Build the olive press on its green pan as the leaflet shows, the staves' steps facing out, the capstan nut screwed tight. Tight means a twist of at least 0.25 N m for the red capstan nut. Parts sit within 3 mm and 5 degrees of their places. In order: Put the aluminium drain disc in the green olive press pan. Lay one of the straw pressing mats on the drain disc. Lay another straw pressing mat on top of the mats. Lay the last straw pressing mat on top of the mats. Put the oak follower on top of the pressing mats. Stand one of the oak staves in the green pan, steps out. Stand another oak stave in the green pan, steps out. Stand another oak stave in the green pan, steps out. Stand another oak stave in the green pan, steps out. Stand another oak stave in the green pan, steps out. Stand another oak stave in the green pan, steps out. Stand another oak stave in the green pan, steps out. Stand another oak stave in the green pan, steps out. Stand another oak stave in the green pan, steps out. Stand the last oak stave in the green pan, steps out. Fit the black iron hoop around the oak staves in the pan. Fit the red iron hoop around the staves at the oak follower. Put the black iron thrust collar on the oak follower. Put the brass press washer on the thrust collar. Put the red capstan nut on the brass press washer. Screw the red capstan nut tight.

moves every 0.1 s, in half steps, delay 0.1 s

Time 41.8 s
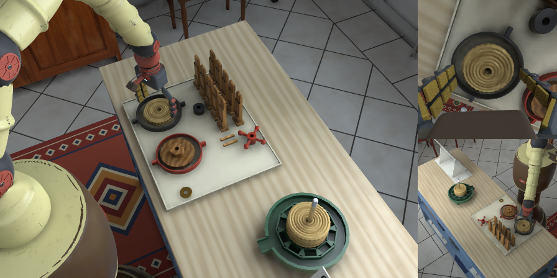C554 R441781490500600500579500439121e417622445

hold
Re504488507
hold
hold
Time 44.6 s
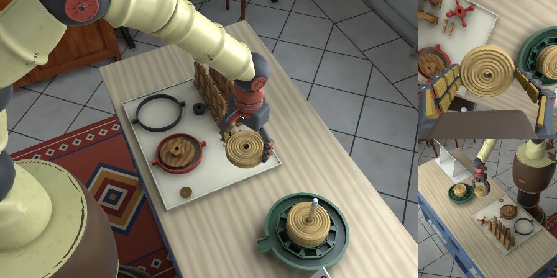C554 R517732410499600501575501434107e444591386

R586450409
R585452407499502498500
R585456407499504498500
R581466412
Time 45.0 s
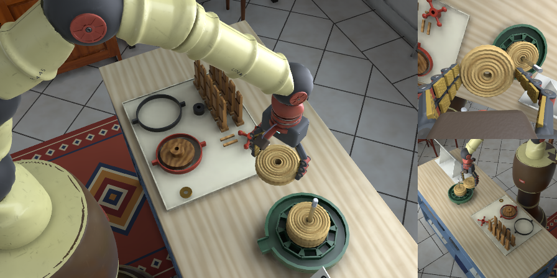C554 R533724393499600501574501433107e450593376

R573480422496502498500
R557502441
R538516460
R517526479
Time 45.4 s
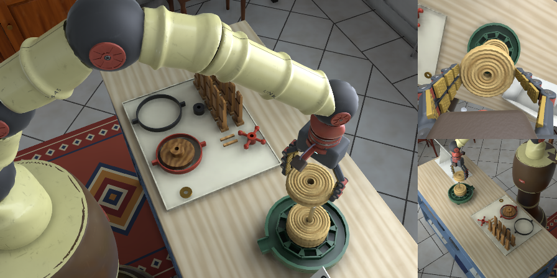C554 R547722378499600500573501432107e458599371

R504524492
R497514499
hold
hold
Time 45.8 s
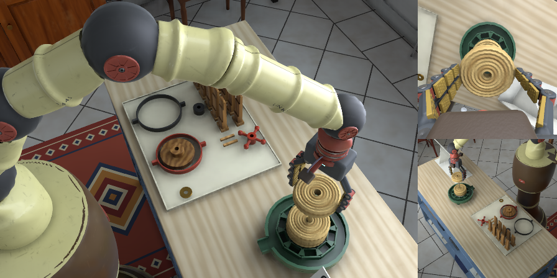C554 R549727376500600499573500432107e459601370

R497502499
R500510500
R498516501
R498516501
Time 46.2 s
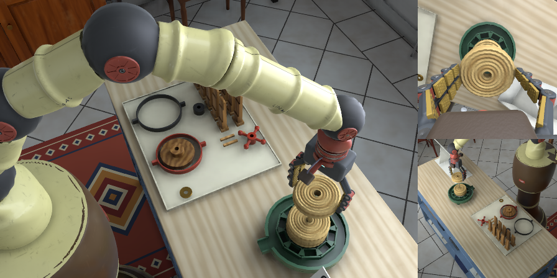C554 R549729376500600499573500432107e460602371

R496518501
R496524501
R496542501
R497562499
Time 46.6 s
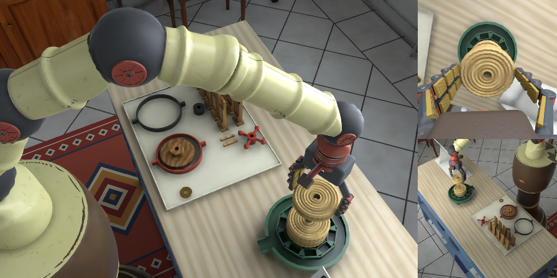C554 R549734376500600499573500432107e462605371

R497576499
R497578499
R498564501
R496550501502500499515
